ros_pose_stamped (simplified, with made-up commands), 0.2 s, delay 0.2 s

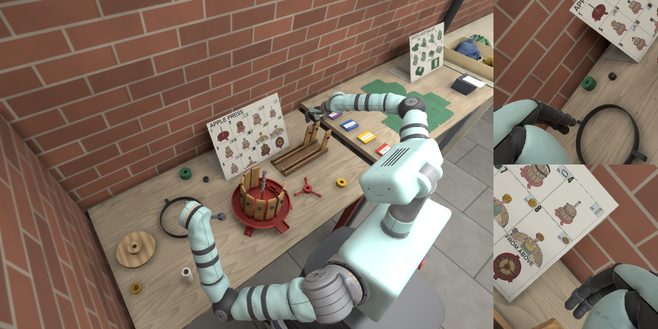R 604 -438 192, 0 1 -100, 100 -8 0, 25, tips 13 21 104, 18 58 105, 4 58 106. L 524 318 243, 0 0 -100, -96 30 0, 81, tips 13 10 103, 18 -89 104, 3 -90 105. Base. Camera 79 527 1092, 46 -46 -76, -68 -73 3
right_pose: {position: {x: 0.6041, y: -0.4385, z: 0.1919}, orientation: {x: -0.735, y: -0.679, z: -0.002, w: 0.005}}
right_gripper: {position: 0.0247}
right_thumb: {thumb_x: 0.0129, thumb_y: 0.0208, thumb_z: 0.1044}
right_index: {index_x: 0.0180, index_y: 0.0579, index_z: 0.1055}
right_middle: {middle_x: 0.0037, middle_y: 0.0583, middle_z: 0.1055}
left_pose: {position: {x: 0.5241, y: 0.3176, z: 0.2425}, orientation: {x: 0.593, y: -0.805, z: 0.001, w: 0.001}}
left_gripper: {position: 0.0806}
left_thumb: {thumb_x: 0.0127, thumb_y: 0.0103, thumb_z: 0.1033}
left_index: {index_x: 0.0178, index_y: -0.0890, index_z: 0.1043}
left_middle: {middle_x: 0.0035, middle_y: -0.0895, middle_z: 0.1052}
base: {forward: 0.0000, left: 0.0000, turn_left: 0.000}

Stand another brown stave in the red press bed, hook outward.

right_pose: {position: {x: 0.6121, y: -0.4552, z: 0.1834}, orientation: {x: -0.747, y: -0.665, z: -0.002, w: -0.001}}
right_gripper: {position: 0.0251}
right_thumb: {thumb_x: 0.0131, thumb_y: 0.0201, thumb_z: 0.1044}
right_index: {index_x: 0.0180, index_y: 0.0575, index_z: 0.1055}
right_middle: {middle_x: 0.0037, middle_y: 0.0580, middle_z: 0.1055}
left_pose: {position: {x: 0.5240, y: 0.3178, z: 0.2425}, orientation: {x: 0.593, y: -0.805, z: 0.002, w: 0.002}}
base: {forward: 0.0000, left: -0.0001, turn_left: 0.000}
